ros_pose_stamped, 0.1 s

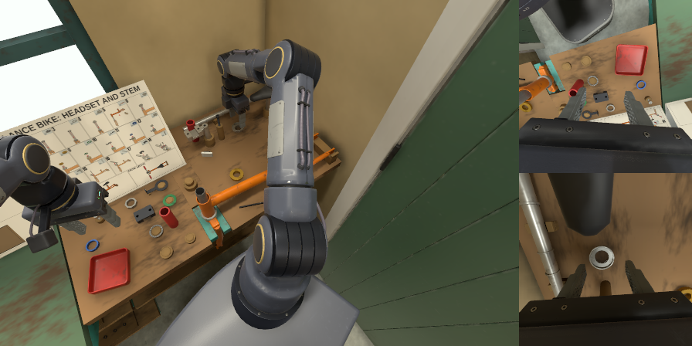R 504 -540 846, -1 1 -100, -95 30 1, 61. L 402 -1 1020, 0 0 -100, 61 79 0, 59. Base. Camera 17 -58 1513, 34 -43 -84, -78 -62 0
right_pose: {position: {x: 0.5044, y: -0.5401, z: 0.8461}, orientation: {x: 0.592, y: -0.806, z: -0.006, w: 0.003}}
right_gripper: {position: 0.0606}
left_pose: {position: {x: 0.4019, y: -0.0012, z: 1.0202}, orientation: {x: 0.324, y: 0.946, z: -0.001, w: 0.001}}
left_gripper: {position: 0.0588}
base: {forward: 0.0000, left: 0.0000, turn_left: 0.000}

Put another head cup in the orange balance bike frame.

right_pose: {position: {x: 0.5099, y: -0.5436, z: 0.8398}, orientation: {x: 0.593, y: -0.806, z: -0.002, w: 0.003}}
left_pose: {position: {x: 0.4009, y: -0.0013, z: 1.0206}, orientation: {x: 0.324, y: 0.946, z: -0.001, w: 0.001}}
base: {forward: 0.0000, left: 0.0001, turn_left: 0.000}
